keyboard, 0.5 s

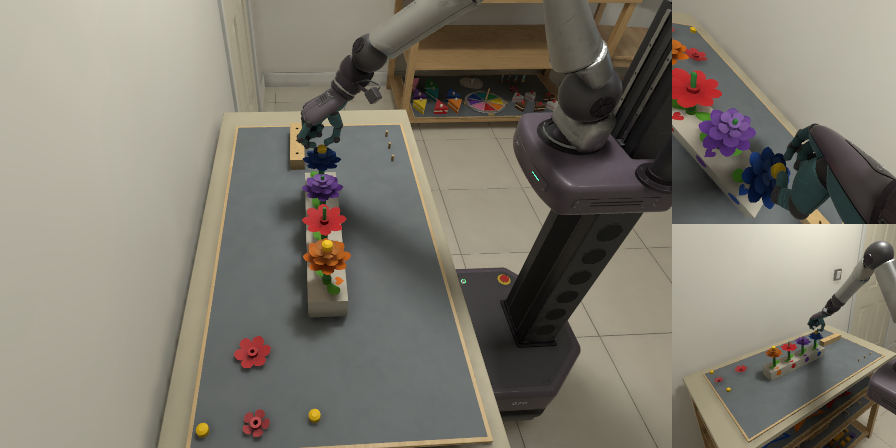R -24 641 871, 0 100 0, -95 0 -31, 8, tips 17 31 106, 18 64 107, 6 44 69, -10 41 64, -21 39 57. Base. Camera 819, 1 72 70, 100 -2 0

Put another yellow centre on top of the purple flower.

> a2 r38 s21 e2 z6 thumb 0 -2 0 middle 1 0 5 ring 0 -1 1 little 0 0 2
